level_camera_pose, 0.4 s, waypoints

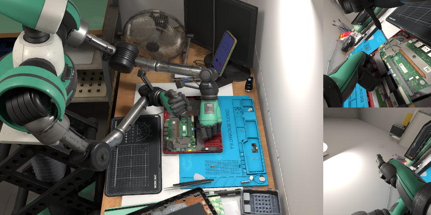R 47 1021 1158, 93 -37 -8, -14 -14 -98, 0, tips 54 100 77, 23 46 56, 5 45 53, -12 42 46, -29 41 43. L 86 1236 1175, 0 100 1, 3 -1 100, 1, tips 18 -35 106, 18 -59 108, 6 -43 74, -10 -40 66, -22 -39 60. Base. Camera 1246, -4 68 73, 100 6 0
R512755540593463492486486402000t500500500i500500500m500500500r500500500l500500500 L521809544500600501503499600001t500500500i500500500m500500500r500500500l500500500 B500500500

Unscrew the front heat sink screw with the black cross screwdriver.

R512756541593463499493486401000t501500500i500501499m500502500r500502499l500501500 L521810544499600502503498600003t500501501i498496504
